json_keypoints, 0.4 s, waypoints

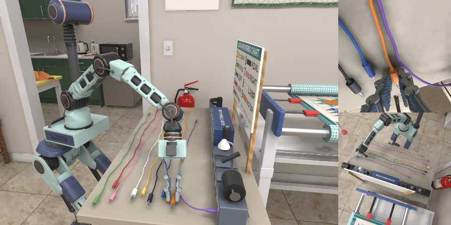R 689 -272 26, 19 -47 -86, 96 28 7, 15. Base. Camera 918 -838 548, -37 86 -35, 92 39 0
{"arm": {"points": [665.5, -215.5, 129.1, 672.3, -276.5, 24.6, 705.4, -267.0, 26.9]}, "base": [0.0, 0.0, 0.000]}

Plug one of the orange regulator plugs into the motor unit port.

{"arm": {"points": [651.8, -214.8, 166.7, 675.3, -274.2, 64.7, 692.9, -264.4, 65.0]}, "base": [0.2, 0.0, 0.000]}
